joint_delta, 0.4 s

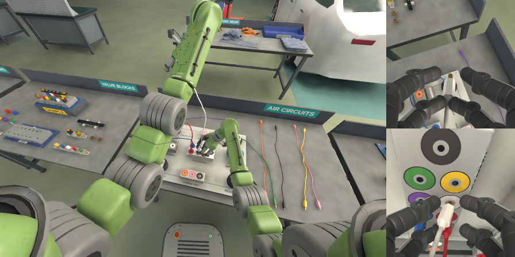R joints -6 -1 44 58 70 -119 -128, 528 -27 94, 1 49 -87, -100 1 0, 20, tips 18 -18 147, 18 18 147, -18 18 147, -18 -17 147. L joints -22 62 43 19 21 -146 -149, 694 106 488, 30 49 -82, 85 -53 0, 19, tips 18 17 147, 18 -18 147, -18 -12 147, -18 5 144. Torso joints 751. Base. Camera 111 2 812, 63 2 -78, 3 -100 0

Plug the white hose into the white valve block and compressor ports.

R514519491484503498486501t500500500m500501500r500500500 L500499501500501499500499t500500500i500500500m500514494r500484492 B500500500
